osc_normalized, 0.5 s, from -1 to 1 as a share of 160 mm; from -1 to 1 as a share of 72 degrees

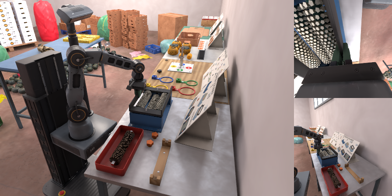R 286 296 118, 0 0 -100, -97 -23 1, 6. Base. Camera 907 -654 757, -44 74 -51, 87 50 -1

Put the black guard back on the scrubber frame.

[-0.001, 0.006, -0.038, 0.003, 0.003, -0.001, 0.49, 0.000, 0.000, 0.000]
